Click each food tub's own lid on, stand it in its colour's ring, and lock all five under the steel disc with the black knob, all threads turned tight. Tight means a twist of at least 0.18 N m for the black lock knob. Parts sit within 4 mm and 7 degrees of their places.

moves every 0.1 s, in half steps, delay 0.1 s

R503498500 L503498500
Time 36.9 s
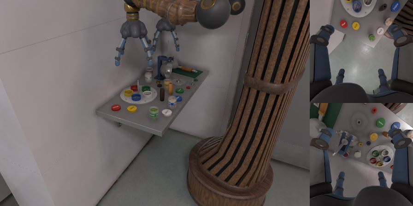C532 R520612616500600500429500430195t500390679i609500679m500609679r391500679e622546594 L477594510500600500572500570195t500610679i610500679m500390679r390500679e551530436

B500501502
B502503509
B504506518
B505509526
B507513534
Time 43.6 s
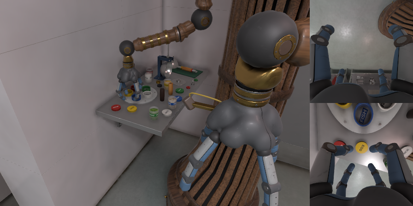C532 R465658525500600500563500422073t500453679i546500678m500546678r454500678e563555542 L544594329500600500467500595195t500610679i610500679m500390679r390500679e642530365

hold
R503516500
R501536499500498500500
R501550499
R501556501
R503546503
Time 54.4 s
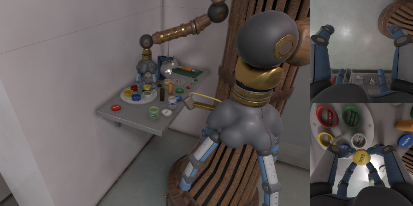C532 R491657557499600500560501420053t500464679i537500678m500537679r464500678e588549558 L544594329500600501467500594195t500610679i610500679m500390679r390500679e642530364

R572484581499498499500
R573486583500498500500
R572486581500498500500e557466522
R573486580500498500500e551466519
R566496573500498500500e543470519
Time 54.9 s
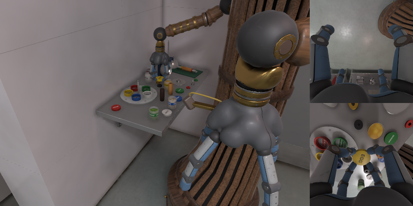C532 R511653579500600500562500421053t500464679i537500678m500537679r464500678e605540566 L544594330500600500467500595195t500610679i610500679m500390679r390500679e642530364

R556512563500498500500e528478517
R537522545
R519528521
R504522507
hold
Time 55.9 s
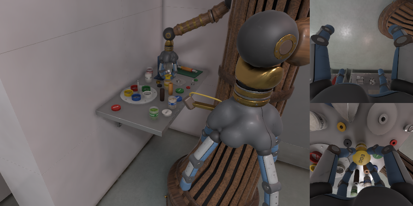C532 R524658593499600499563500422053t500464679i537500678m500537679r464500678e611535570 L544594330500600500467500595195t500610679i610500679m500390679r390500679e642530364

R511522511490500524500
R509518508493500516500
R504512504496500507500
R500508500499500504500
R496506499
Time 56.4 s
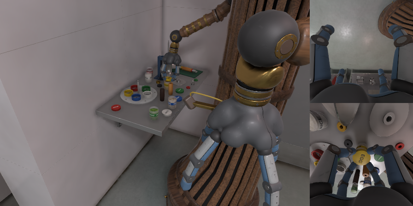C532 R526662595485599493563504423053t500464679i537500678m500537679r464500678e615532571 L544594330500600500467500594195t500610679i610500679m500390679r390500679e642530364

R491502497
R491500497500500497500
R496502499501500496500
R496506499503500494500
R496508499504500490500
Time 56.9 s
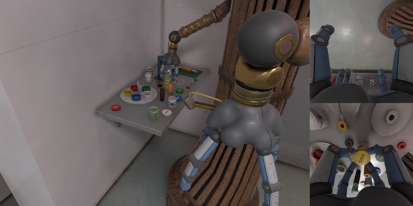C532 R524663594487599494563504423053t500464679i537500678m500537679r464500678e614533571 L544594330500600500467500595195t500610679i610500679m500390679r390500679e642530364

R494508500507500484500e473520490
R493508499510500482500
R496504499508500483500
hold
hold
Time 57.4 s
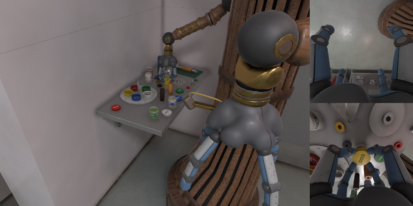C532 R523665594500600500564500423053t500464679i537500678m500537679r464500678e607538569 L544594330500600500467500595195t500610679i610500679m500390679r390500679e642530364

hold
R501502501
R501508501t500514493i481500491m500480491r518500492
R500516500t500515493i479500491m500478490r520500491
R500520500
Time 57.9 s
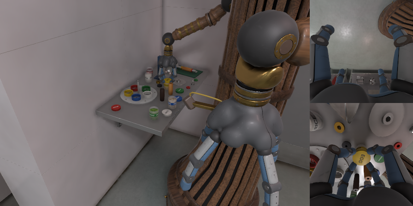C532 R523665594500600500564500423052t500465678i536500678m500537678r464500678e606538569 L544594330500600500467500595195t500610679i610500679m500390679r390500679e642530364

R500524500
R500528500
R501530501
hold
R501524501
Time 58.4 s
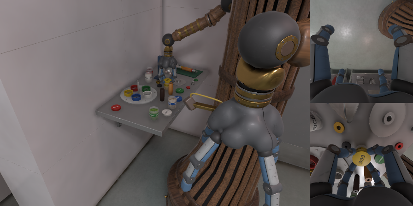C532 R523667594500600500563500423052t500465678i536500678m500537677r464500677e605538569 L544594329500600501467499595195t500610679i610500679m500390679r390500679e642530365

R501512501
R501500501
R500490500
R500480500
R500466500e516490498
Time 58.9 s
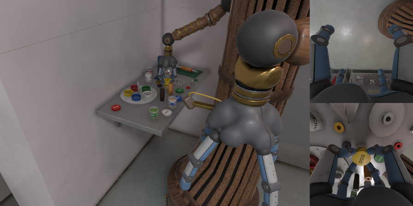C532 R523665594500600500564500423053t500465678i536500678m500537678r464500677e606538570 L544594330500600500467500595195t500610679i610500679m500390679r390500679e642530364

R501458501e518488498
R501460501e518488501
R501466501
R499478501
R500488503
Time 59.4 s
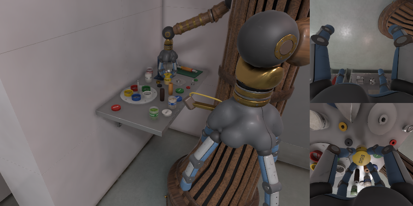C532 R523655594500600500564500423053t500465678i536500678m500537678r464500677e611535570 L544594330500600500467500595195t500610679i610500679m500390679r390500679e642530364

hold
hold
hold
hold
R493482496500502500500
R483466486
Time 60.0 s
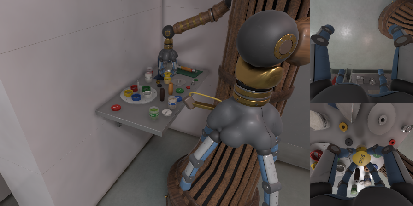C532 R523654594500600500563500423053t500465678i536500678m500537678r464500677e611534571 L544594330500600500467500595195t500610679i610500679m500390679r390500679e642530364

R461460468500504500500
R439462454500508500500
R426464444500508500500e460532478
R420468441499508501500e452536475
R417468444497508500500e442536477
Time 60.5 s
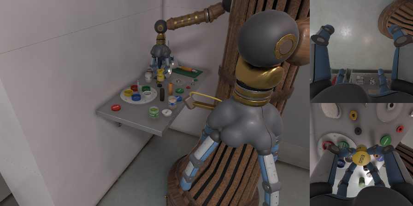C532 R509643582500600500559500419053t500465678i536500678m500537678r464500677e607538568 L544594330500600500467500595195t500610679i610500679m500390679r390500679e642530364

R413468451499508499500i479501491m499478491r521499492e433536477
R411468463500508500500e425536474
R406468473500506500500
R404468481500506500500
R404472490499508501500
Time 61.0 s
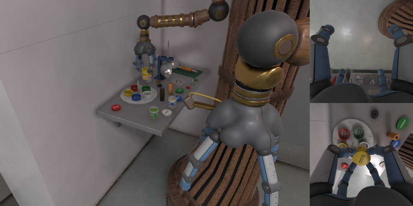C532 R483634570500600499553500415053t500465678i536501678m500537678r464500678e588548560 L544594330500600500467500595195t500610679i610500679m500390679r390500679e642530364

R402484497499508501500
R405504500501508501500
R422538499501508501500
R445568502501508501500
R470578505501506501500
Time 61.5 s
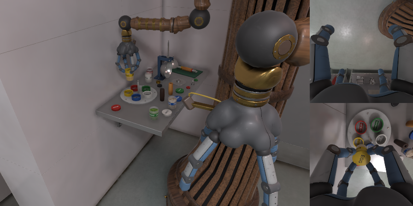C532 R458637569500600498546498411053t500465678i536501678m499537678r463500678e561555546 L544594330500600500467500595195t500610679i610500679m500390679r390500679e642530364

R490574504501504501500
R500556506503504503500
R501536504t500514494i480500491m500478490r522499490
R503516503
hold
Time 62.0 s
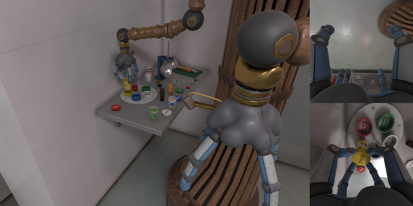C532 R455652569500600499543499410053t500465678i536501678m499537678r463500678e552556541 L544594330500600500467500595195t500610679i610500679m500390679r390500679e642530365

hold
R503520503499500501500
R504538501
R504532501
R501516501500500500500
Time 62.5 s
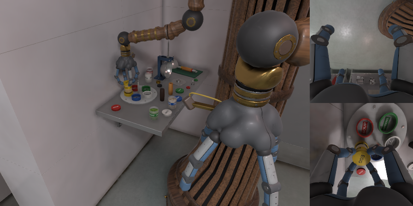C532 R456658569499600499543499410053t500464678i536500678m500537678r464500678e551556540 L544594330500600500467500595195t500610679i610500679m500390679r390500679e642530365

R500508503
hold
R503500503
hold
hold
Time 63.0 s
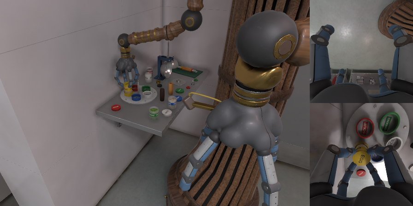C532 R456660569499600499543499410053t500464678i536500678m500537678r464500678e550556539 L544594330500600500467500595195t500610679i610500679m500390679r390500679e642530365

hold
R501502501
R501508501
R501514501
R501516501i480499492m501478490r522500490
R501512501
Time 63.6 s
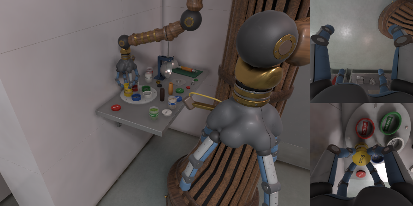C532 R456663569499600499543499410053t500464678i536500678m500537678r464500678e549556539 L544594330500600500467500595195t500610679i610500679m500390679r390500679e642530365

R500506500
hold
R501502501
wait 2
Rt500507497i489501496m499489495r511499495
R501500501t500501500i499500500m500499500r501500500
Rt500499500i501500500m500501500r499500500
Rt500499500i501500500m500501500r499500500
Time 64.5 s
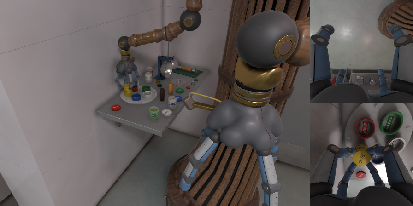C532 R456664569499600499543499410056t500462679i538499679m501539679r462501678e548555538 L544594330500600500467500595195t500610679i610500679m500390679r390500679e642530365

Rt500498500i502500500m500502500r498500500
R503496503t500498500i502500500m500502500r498500500
R503480503t500498500i503500500m500502500r498500500
R501460501i502500500
R506436500500504500500t500498500
R518422501499506499500r499500501
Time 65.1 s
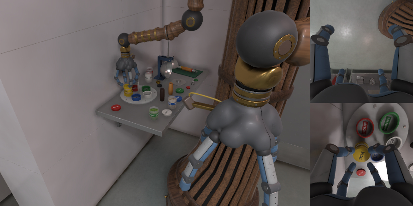C532 R456658569499600499542500409061t500460679i541499679m501541679r460501678e550556540 L544594330500600500467500595195t500610679i610500679m500390679r390500679e642530365

R545430497499510499500m499501500r498499501
R572448492500514500500t500499500i501501500
R593468488499514499500
R602486485499514499500
R604498485497516500500
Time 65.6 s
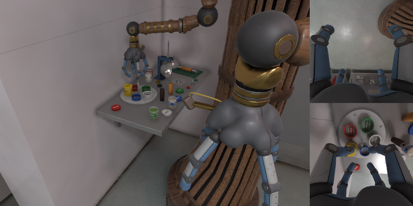C532 R473643566499600500532500405064t500458679i542500679m500542679r458500679e572553552 L544594330500600500467500595195t500610679i610500679m500390679r390500679e642530365

R606502483496516499500
R604504482497514497500
R603506483499514499500
R604506485499516499500
R604506485499516499500
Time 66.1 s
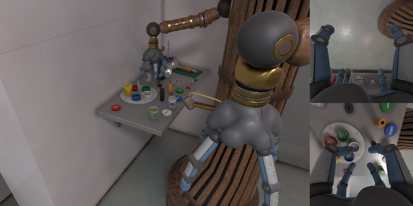C532 R502643561499600500518500402064t500458679i542500679m500542679r458500679e599544561 L544594330500600500467500594195t500610679i610500679m500390679r390500679e642530364

R603510483499514499500
R602516485499514499500e576458485
R597528486499516499500
R590542485499516499500
R571562488500514500500
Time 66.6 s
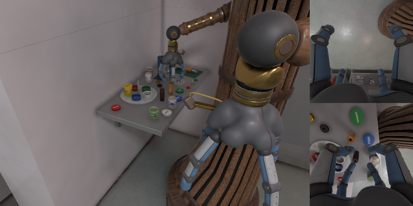C532 R530648557500600500502500400064t500458679i542500679m500542679r458500679e621532559 L544594330500600500467500595195t500610679i610500679m500390679r390500679e642530364

R548580494500512500500
R523582497499508499500e480518480
R504574501e470524485
R497554503
R499534501
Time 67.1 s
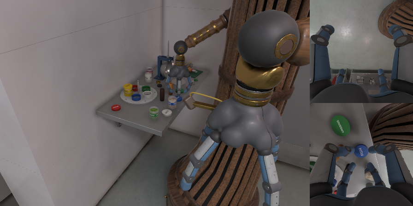C532 R539669555500600499495499400064t500458679i542500679m500542679r458500679e621533554 L544594330500600500467500595195t500610679i610500679m500390679r390500679e642530364

R501516501
hold
hold
hold
hold
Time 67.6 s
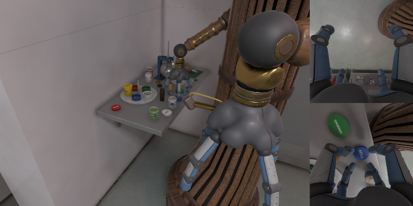C532 R539672555500600500495500400064t500458679i542500679m500542679r458500679e618535554 L544594330500600500467500595195t500610679i610500679m500390679r390500679e642530364

hold
R499502501
R497502503
hold
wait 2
R501522501t500496500i504500500m500504500r496500500
